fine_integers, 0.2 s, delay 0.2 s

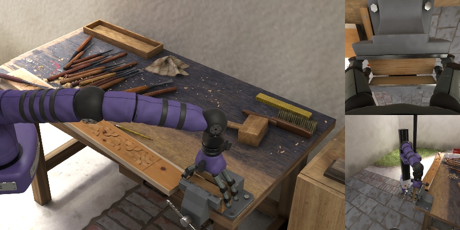R 710 -173 96, 0 0 -100, 71 -71 0, 126, tips 19 -84 140, 18 84 141, -18 83 141, -18 -84 141. Camera 486 -1340 1204, 8 81 -58, 100 -9 1
70999,-17299,9590,-29023,-11981,35,12610,1856,-8413,14030,1842,8384,14086,-1842,8294,14136,-1842,-8400,14052

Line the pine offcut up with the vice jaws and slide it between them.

70882,-17121,12811,-29022,-11998,44,12610,1853,-10237,12479,1842,10283,12794,-1842,10228,12835,-1842,-10234,12820
